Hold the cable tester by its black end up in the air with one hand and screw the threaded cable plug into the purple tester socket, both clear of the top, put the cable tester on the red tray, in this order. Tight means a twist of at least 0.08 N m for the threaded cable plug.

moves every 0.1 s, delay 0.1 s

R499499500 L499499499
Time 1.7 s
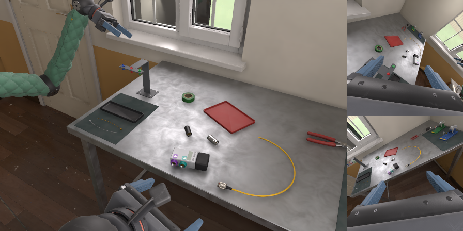C537 R501614329549551570575517436110e399662224 L454603520579546460477461411110e340681555

R499497499 L499497500
R499493499e503496503 L499493500e503495499
R499487499e503490503 L498487500e502489499
R498482499e503485503 L498482500e502484499
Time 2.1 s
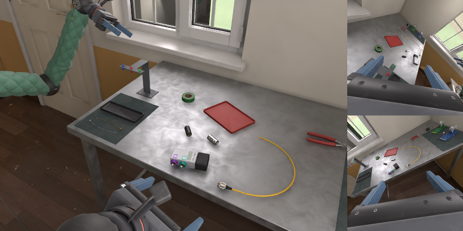C537 R501611329549551570575517436110e399659224 L454601520579546460477461411110e340678555

R498478500e504483504 L498478500e503480500
R499474500e506480505 L499473499e505476501
R499474499e505480505 L499474499e505476500
R499478499e503481504 L499478500e503480499
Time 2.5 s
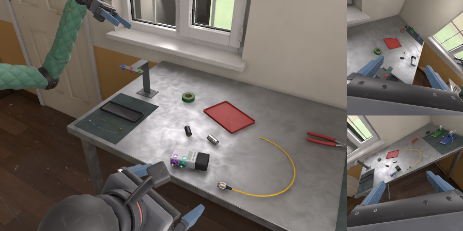C537 R501601329549551570575516436110e400650224 L454590520579546460477461411110e340668555

R499480500e503482503 L499480500e502481498
R499478500e503482504 L499478499e503480499
R499477499e503481504 L499477499e503479499
R499478499e503481503 L498477500e503479499
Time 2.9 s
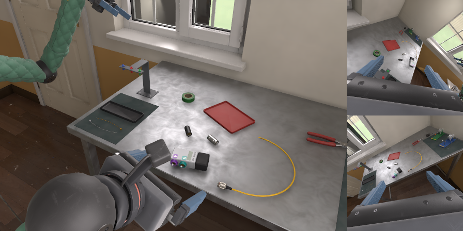C537 R501592329549551570575517436110e400641224 L454581520579546460477461411110e340659555

R498478499e503481503 L498478500e503480499
R498478499e503482504 L499479499e503481499
R499479500e503483504 L499479499e503481499
R499479500e504482504 L499478500e503480499
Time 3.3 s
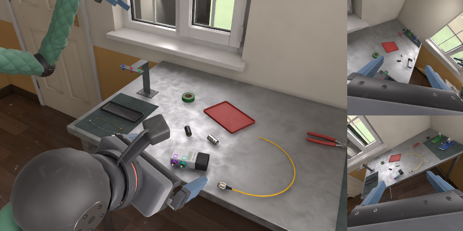C537 R501583329549551570575517436110e400632224 L454572519579546460477461411110e340650555

R499479499e503482504 L498479500e503480499
R499479499e503482504 L498479499e503481498
R499477499e504481504 L499477499e503479499
R498479499e503482504 L499478500e503480499
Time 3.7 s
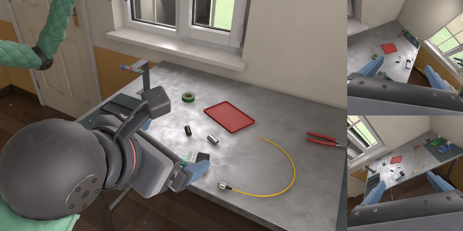C537 R501575329549551570575517436110e400625224 L454564519579546460477461411110e340643555

R498479500e503482504 L498479500e503480499
R499479500e504482504 L498480499e503481499
R499481499e503483504 L499481499e502482498
R499487499e501487503 L499487500e501487497
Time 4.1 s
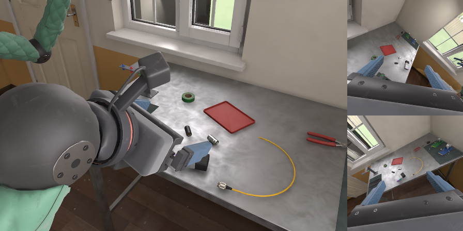C537 R501566329549552570575517436110e399614224 L454555519579546460477461411110e340633555

R499492500e502493503 L498492500e502493497
Re504500504
hold
R499498499
